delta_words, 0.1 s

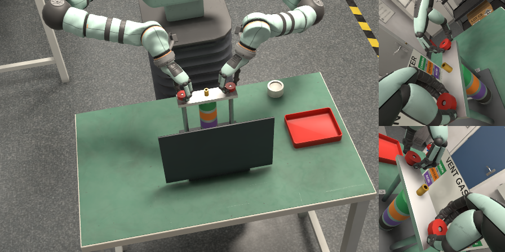R -119 1255 1248, -1 100 0, 67 1 -74, 23, tips 13 23 104, 18 58 105, 3 59 104. L 28 1255 1271, 1 100 0, 78 -1 62, 23, tips 12 -22 104, 18 -57 105, 3 -58 105. Base. Camera 1479, -6 75 66, 100 8 0

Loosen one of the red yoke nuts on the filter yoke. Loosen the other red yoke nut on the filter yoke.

R left 1 up 1 near 1 ccw 27 close 14t501518494i499486496m501494498 L up 1 near 1 ccw 26 close 15t503480494i499513496m500508498 B500500500
